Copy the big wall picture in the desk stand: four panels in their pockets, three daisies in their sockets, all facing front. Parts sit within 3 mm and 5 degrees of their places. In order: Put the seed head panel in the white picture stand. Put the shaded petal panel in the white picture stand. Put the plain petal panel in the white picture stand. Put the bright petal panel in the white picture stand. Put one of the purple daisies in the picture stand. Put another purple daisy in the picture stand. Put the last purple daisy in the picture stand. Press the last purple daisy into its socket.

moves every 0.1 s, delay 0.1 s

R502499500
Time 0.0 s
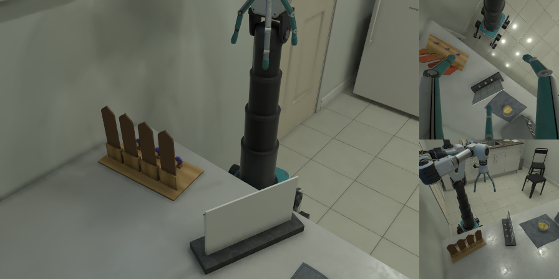C537 R537616502500600500582500443175t500404700i583548700m417548700e452548536

B500503500
B501511500
B501522500
B502534500
B502545499
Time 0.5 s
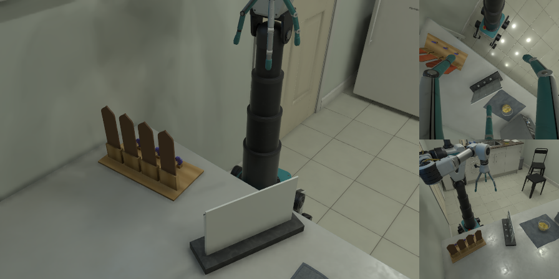C537 R540616499501600500582499443175t500404700i583548700m417548700e456548533

B503554499
B503560499
B504565500
B504568500
B504570499
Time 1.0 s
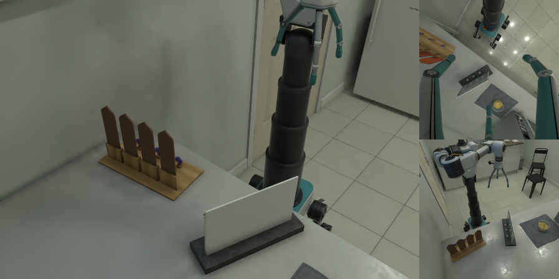C537 R565616480500600500582500443175t500404700i583548700m417548700e480548515

R499499502 B504570499
B504568499
B504563500
B504557500
B503550500
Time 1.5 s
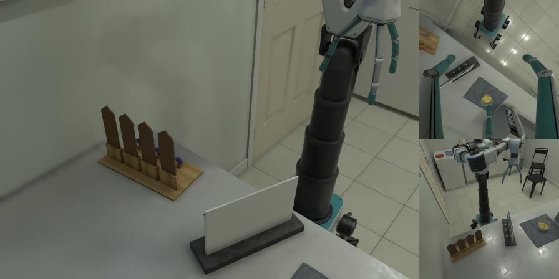C537 R592616458500600500582500443175t500404700i583548700m417548700e505548495

B502541499
B501530499
B501518500
B501508500
hold
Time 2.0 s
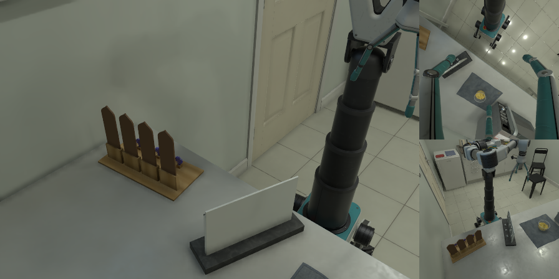C537 R606616448500600500582500443175t500404700i583548700m417548700e519548485

hold
hold
hold
hold
R498503489494500504500t500503500i497499500m503499500 B500500500
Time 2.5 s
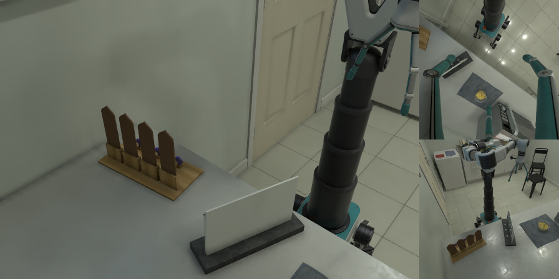C537 R604616449501600500582499442175t500404700i583548700m417548700e519548484

R492506477488500508500t500509500i492496500m508496500
R485507464481500514500t500512500i490494500m510494500
R481505455475499517500t500511500i491494500m509494500
R479499449471499521500t500510500i491495500m509495500
R478491446468499522500t500511502i486492503m514492503
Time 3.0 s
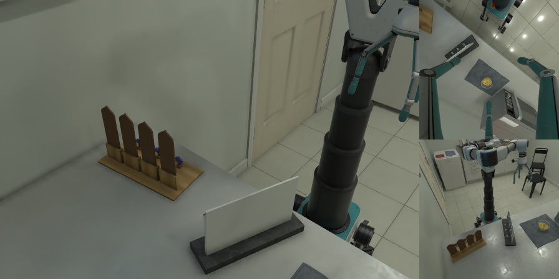C537 R598618436486597480582500443151t500418700i571541700m429541700e522546483

R480481447466499523500t500501500i500500499m500500499
R482473450465499523500t500501500i498499500m502499500
R487465455465499524500t500517500i480488500m520488500
R491458461465499524500t500500499i500500499m500500499e532470492
R496453469467499523500t500495499e541457495
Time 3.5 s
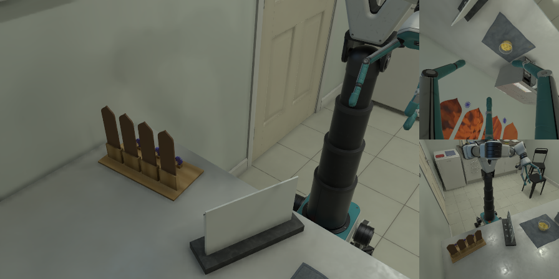C537 R587607412459569440583500444114t500434701i553531701m447531701e530538479

R499452476469499521500e542456498
R502457484475499517500e536465499
R504466490480500513500
R503477495487500509500
R503486498
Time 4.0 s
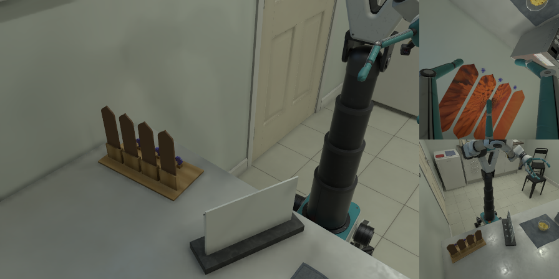C537 R586588403447531421583500444139t500424700i566538699m434538699e545524478

R502493500496500503500
hold
hold
R502499500500500500500
hold
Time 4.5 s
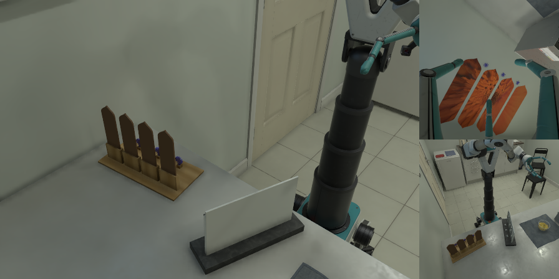C537 R586585402446525419583500444139t500424700i566538699m434538699e548522477

hold
R490504508502502498500t500505500i494497500m506497500e493496505
R478509517504505496500t500511500i490494500m510494500e490484512
R462516526507510491500t500512500i489493500m511493500e485473521
R452519532511515487500t500511500i489493500m511493500e474478524
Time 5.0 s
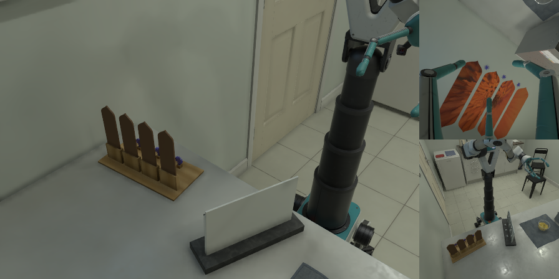C537 R582588405445528422582499442122t500432700i558534699m442534699e546521479

R444522536513519482500t500512500i489494500m511494500e456491527
R439525537514522479500t500512500i489494500m511494500e442505529
R436527537513523477500t500512500i489494500m511494500e435513533
R434528537512523476500t500512500i489494500m511494500e433517539
R435528537511523475500t500512500i490494500m510494500e431520546
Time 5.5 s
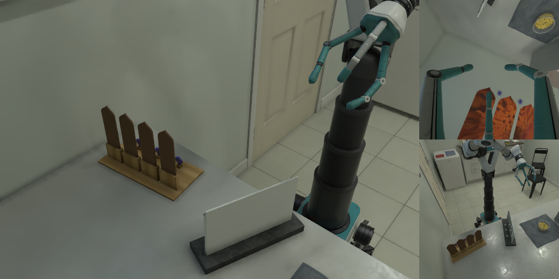C537 R558599420438555445562492422083t500451700i541524699m459524699e530517489

R435528538509523475500t500512500i490494500m510494500e432522553
R436529539507523474500t500506500i496498500m504498500e435526560
R437530541506523474500t500511498i486492498m514492498e436536566
R438531543504523474500t500502500i499499500m501499500
R439531546502523474500t500505499i495497499m505497499
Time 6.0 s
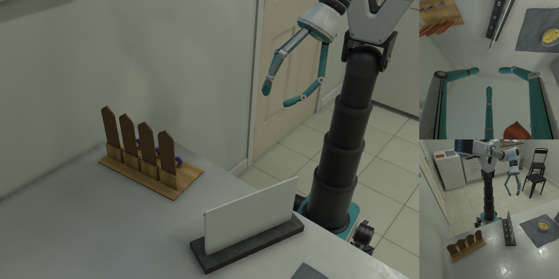C537 R532613438449581471530485406048t500468699i525515698m475515698e502527511

R441532549500523474500t500500501i503501501m497501501
R443532552499523474500
R445533555497523474500i501501501m499501501e473539601
R446533556495523474500e483538607
R448534558493523474500e494538610
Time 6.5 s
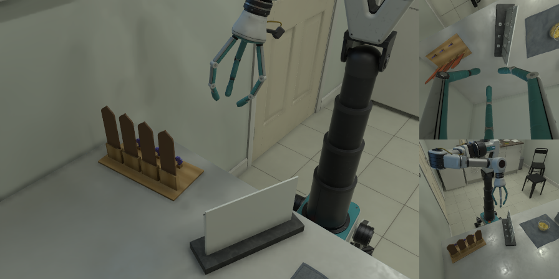C537 R509628459475595482492480402050t500469700i527516699m473516699e484543546

R449534560492523475500
R451534561490523476500
R453534561489522477500
R457532558488520480500
R462529553489518483500
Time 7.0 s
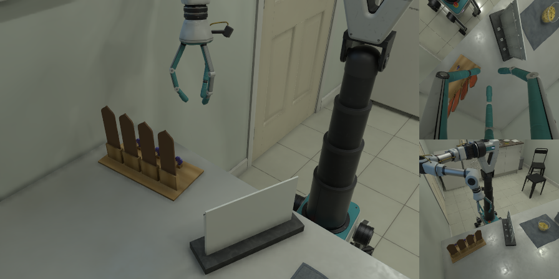C537 R490642482503596473455477414050t500469700i527516699m473516699e485558589

R471523542492513488500
R479517531495508493500
R488510518498504497500
R494505510
hold
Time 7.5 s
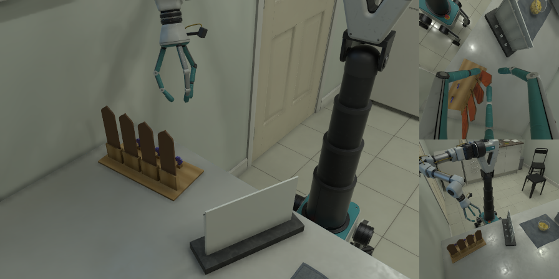C537 R480650496512592463439477424050t500469700i527516699m473516699e495565610

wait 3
R502499500
hold
R503499500
R503498500
hold
hold
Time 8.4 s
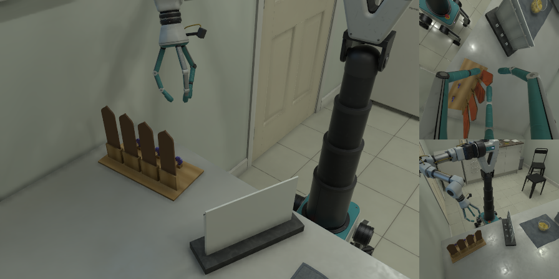C537 R480651497511592463439477424050t500469700i527516699m473516699e495565610

hold
R494505492504499501500t500502500i498499500m502499500
R485513484508499503500t500505500i496497500m504497500
R477523474517498505500t500505500
R473531469523498508500t500505500i496498500m504498500
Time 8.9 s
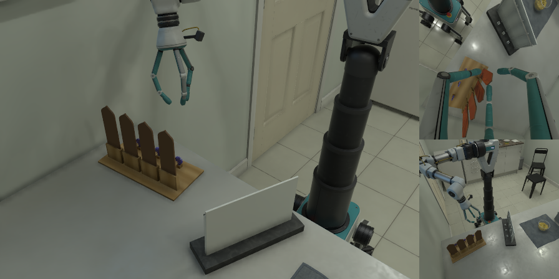C537 R477653495510594468440480423043t500472700i524514699m476514699e493564606

R475540470526497509500t500505500i496498500m504498500
R479546474524497509500t500505500i496498500m504498500
R488548484517498507500t500505500i496498500m504498500e486500431
R495546492t500505500i496498500m504498500e493502454
R499537498t500505500i496498500m504498500
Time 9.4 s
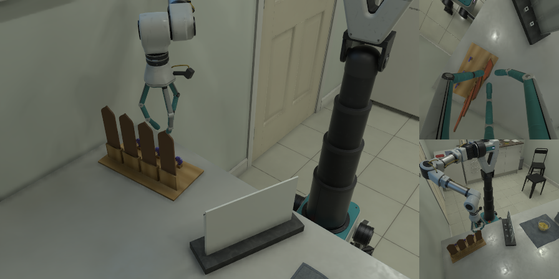C537 R467671486502600499444500417029t500480700i518511699m482511699e482563573

R500527501t500505500i496498500m504498500
R501516502t500505500i496498500m504498500
Rt500505500i496498500m504498500
Rt500505500i496497500m504497500
Rt500505500i496497500m504497500
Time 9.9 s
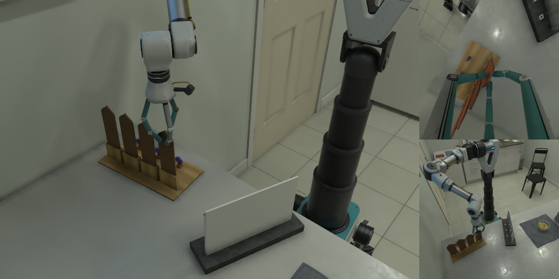C537 R466680486500600500444500417014t500489700i512507699m488507699e481564567

Rt500505500i496497500m504497500
R502499500t500500499i496497500m499500500
Ri496497500m499500500
Ri499499500
Rt500508498i495496497m507495497
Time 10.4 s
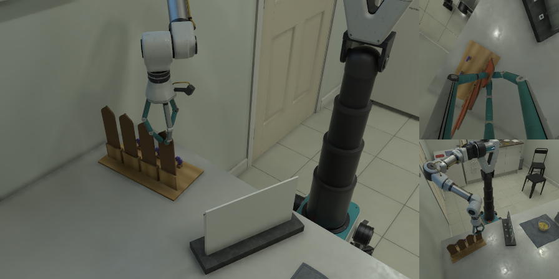C537 R466680486500600500444500417009t500489699i507505700m489506700e481564567

Rt500514496i490493495m514492495
Rt500516495i485489493m517490493
Rm512490494
Ri488488493m510489495
Rm509489495
R501498501
hold
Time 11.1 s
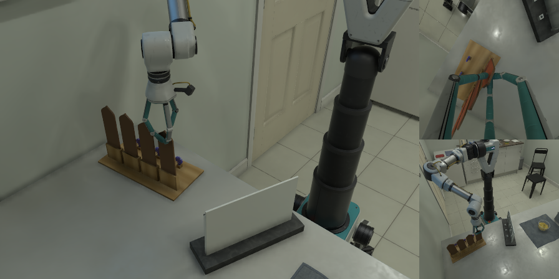C537 R466680486500600500444500417001t500492699i504505698m495505698e481565567

Ri490488494m509489495
hold
hold
R501488500i490487494m508488495
R501477500
R501462500
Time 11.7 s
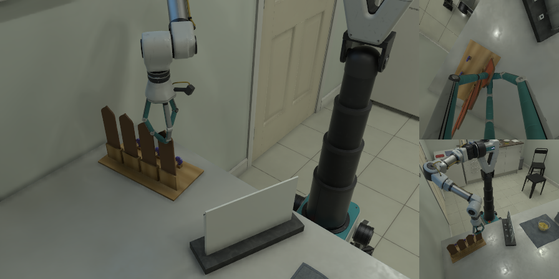C537 R466680486500600500444500417001t500492699i504504698m495504698e481564567

R502451500501500501500i491487494
R503443500
R505438496501499500500t500515494m507488495e502480510
R514439486500493500500
R525443473500485500500i492487495m506488496
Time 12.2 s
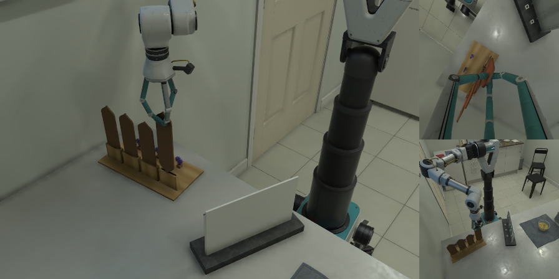C537 R466662486499600500444500417001t500491699i504504698m495504698e482559572

R538453459501478500500
R546462451501474500500e499483457
R553468448501472500500e501481451
R557469451500472500500i493487495m505488496
R560467458500472500500
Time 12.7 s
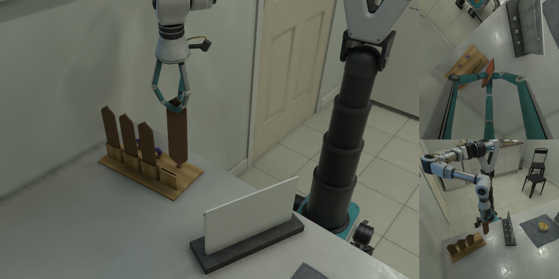C537 R480643471500600500469500405001t500491699i504503698m495503698e481551560

R563465465500472499500
R566467468500472499500e508482462
R569473468500472499500e510482459
R570482466500472500500e513485453
R569490463500472500500e515491449
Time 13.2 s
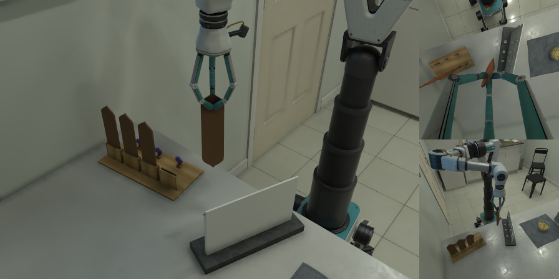C537 R504631455500600500508500400001t500491699i504503698m495503698e484543543

R564497462500474499500e517496448
R557501464500477499500
R546504469500484499500
R536505476500490500500
R523503484499495500500
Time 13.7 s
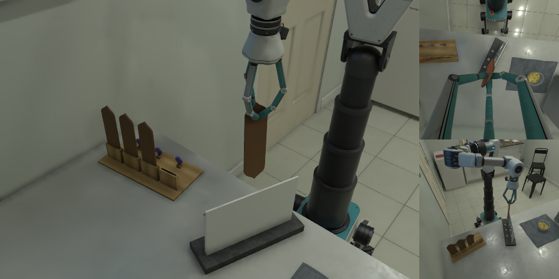C537 R529629441500600501541501409001t500491699i504503698m495503698e491541522

R514502492
hold
R503500500
hold
Rt500517494i494487496m504489497
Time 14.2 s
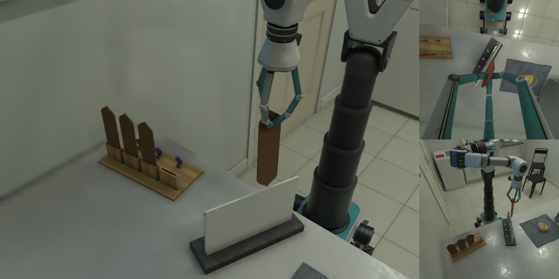C537 R535631436500600500545500411001t500491699i504503698m495503698e494542517

hold
hold
R499507506
R496514511500500501500
R498518508
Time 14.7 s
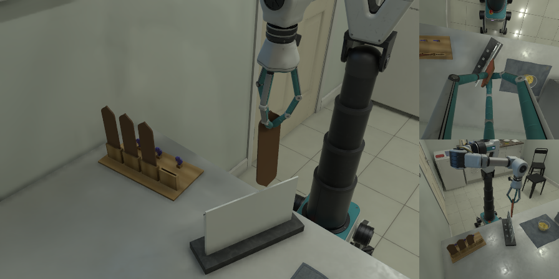C537 R534632437500600500545500411001t500491699i504503698m495503698e493542517

R501516502
R504516497
R504520497e501508495
R503529498
R502540499
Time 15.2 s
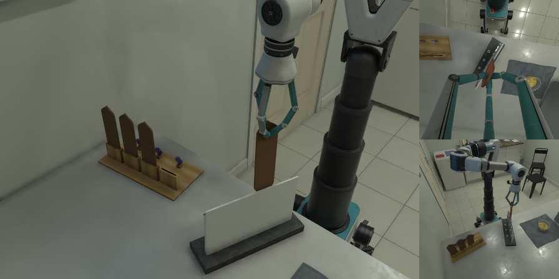C537 R534640438499600500545500411001t500491699i504503698m495503698e493546517

R503553498
R503562497
R504566496499500501500t500516494i486492493m513492494e503536488
R503564497e504534488
R503554499
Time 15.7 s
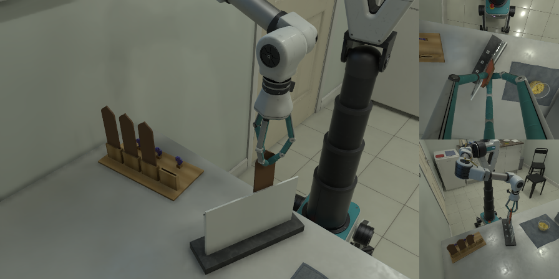C537 R535662436499600500545501411001t500491699i504504698m495504698e493557512

R502541500t500514495i487489493m513490494
R502525500
R501513500
R502505500
R502501500
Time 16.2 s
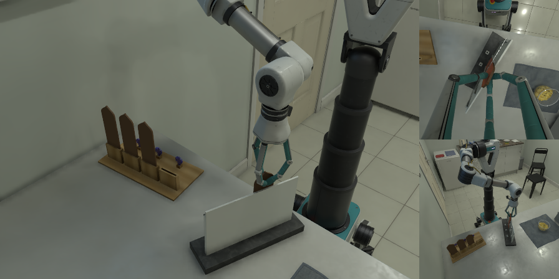C537 R535676436498600500545500411001t500492699i504504698m495504698e495566509

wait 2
Rt500507498i494494497m506495497
R501499501t500499500i500500501m500500501
R501498501i501500500m499500500
R501496501t500499500i501501500m499501500
R501486500t500499499i502501499m498501499
R501474500t500498500m498501500
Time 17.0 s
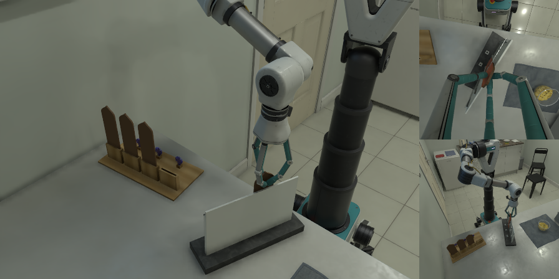C537 R535676436498600500545500411005t500489700i506506699m494506699e495566509

R498459502500501500500t500492500i509504500m491504500
R491451508500503500500t500488500i513506501m488505501e492471516
R476451519500509500500
R458458531501515500500m494502501
R445469541501520499500i502500500
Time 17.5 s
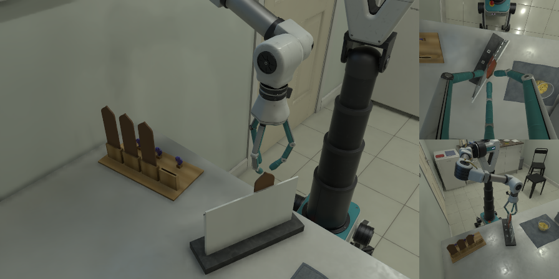C537 R532662438498600499542500409030t500477699i518511699m482511699e492557515

R438478546501523499500e477489565
R435485548500524499500
R435490549500525500500
R435494549501525500500
R435498549501524500500e492504560
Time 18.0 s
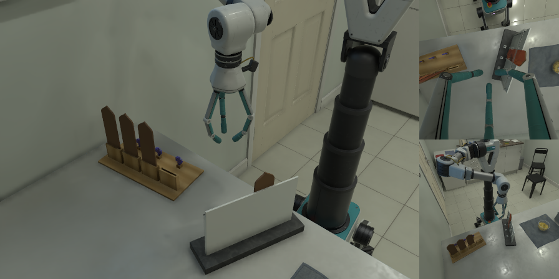C537 R507653456500600499513499401033t500476699i520511699m480511700e483553540

R435502548501524500500e495506557
R435505548500524501500e498506553
R435508548500525501500
R435511548500524501500
R436513547500524500500
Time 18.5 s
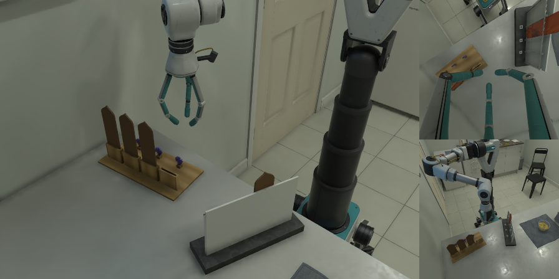C537 R480654475500600500479500402033t500476699i520511699m480511700e481555563

R438516546501523500500e503511531
R444519542501521500500e503508523
R453521536501518501500
R466521527500513501500
R478519517500508501500
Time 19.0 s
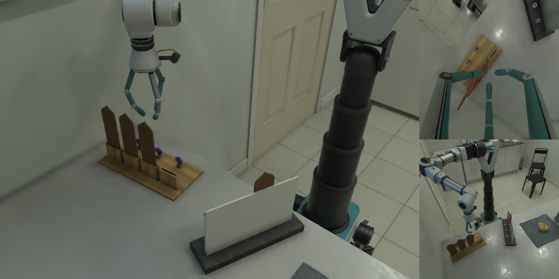C537 R456661493501600500450501413034t500476699i520511699m480511700e482559576

R489514510
R495508504
hold
hold
R502499500
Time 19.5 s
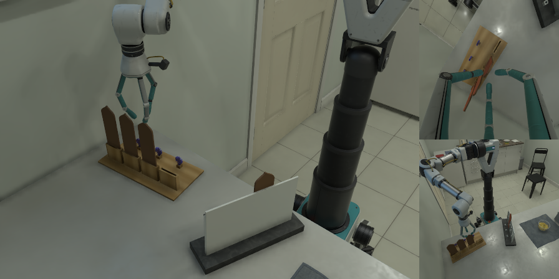C537 R449667497500600500444500417034t500476699i520511699m480511700e482561577

hold
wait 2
R502514501t500502500i498499500m503499500
R503528501t500504500i496498500m505498500
R503537501
R502534500t500504500i496498500m504497500
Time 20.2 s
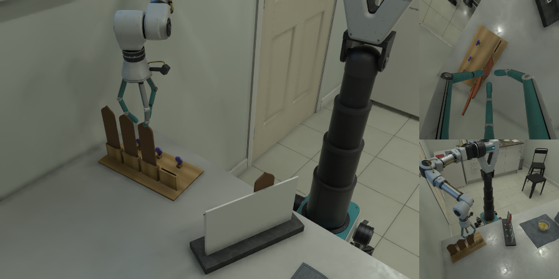C537 R449672498500600501444501417027t500479699i517510699m484510700e482562576

R502523500t500504500i496498500m504497500
R502513500t500504500i496497500m504497500
Rt500504500i496497500m504498500
Rt500504500i496497500m504498500
Rt500504500i496498500m504498500
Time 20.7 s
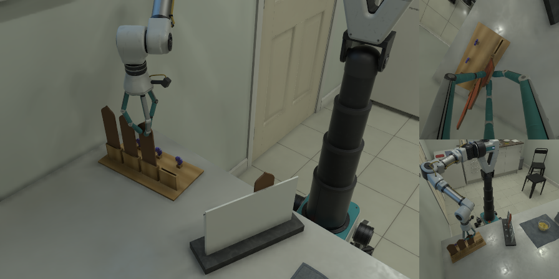C537 R450681497500600500444500417014t500486699i511506699m489506700e482566573

Rt500504500i496498500m504498500
Rt500504500i496498500m504497500
Rt500499500i496497500m505497500
Ri496497500m500499500
Rt500502499i499499499m502498499
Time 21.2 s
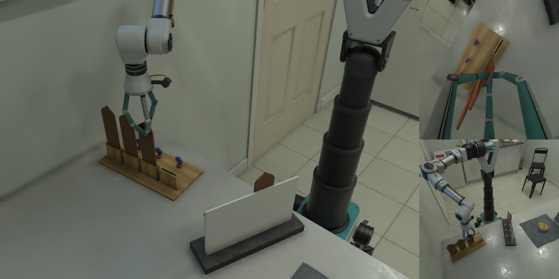C537 R450681497500600500444500417005t500488700i506504700m495504700e482566573

Rt500508498i493496496m508495496
Rt500513496i487492493m515491493
Rt500515495i483490492m518489491
hold
R501493501e500496500
R501483501e501493505
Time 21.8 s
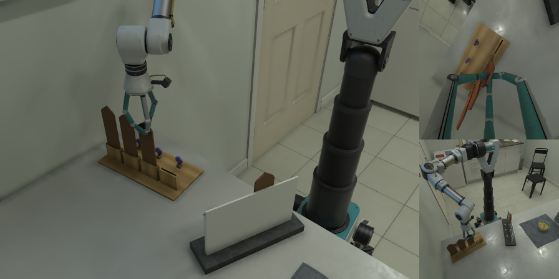C537 R450681497500600500444500417001t500490699i504503699m496503699e482566573

R501469500e501491508
R502457500e502488513
R502446500e503487514
R503439499e503484513
R508437492500496500500e502485508
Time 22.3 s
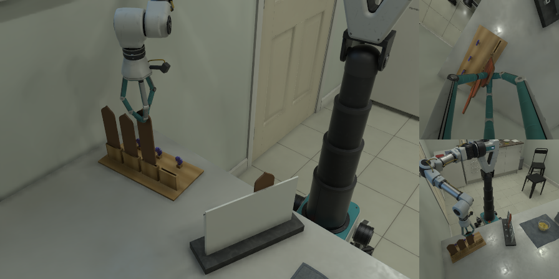C537 R449667497500600500444500417001t500490699i504503699m496503699e482562577

R517438479500490500500e500484496
R527443464500484500500e498482482
R535450452501479500500
R540455445501477500500
R542459443501476500500
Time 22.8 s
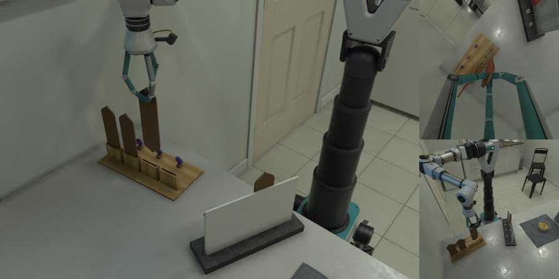C537 R457644486500600500459499409001t500490699i504503699m496503699e482555575

R543462443500476500500e500480454
R544463443500476500500
R544464442500475499500
R545466441500475499500
R546470440500475499500e510483445
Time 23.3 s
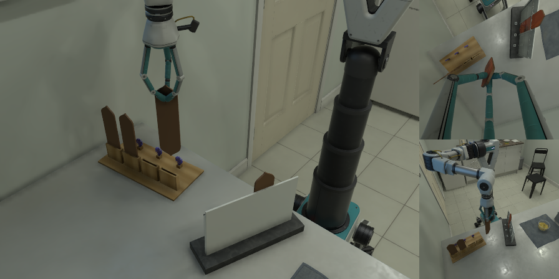C537 R474629463500600500492500400001t500490699i504503699m496503699e482546556

R547474439499476500500
R548481439499476500500
R548490438499476500500
R547502441500477500500e520502440
R542513446500478500500e520507445
